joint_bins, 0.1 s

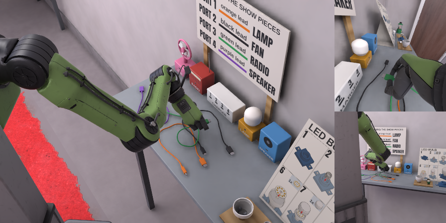R joints -4 39 86 -108 155, 301 -550 42, 15 -40 -90, -89 -45 5, 5, tips 18 32 107, 18 60 109, 6 45 63, -10 43 56. Torso joints 846. Base. Camera -615 -600 1127, 66 13 -74, 10 -99 -8

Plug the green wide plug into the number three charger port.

128 128 128 128 128 0 128 128 128 128 128 128 128 128 128 128 128 128 128 128 128 128
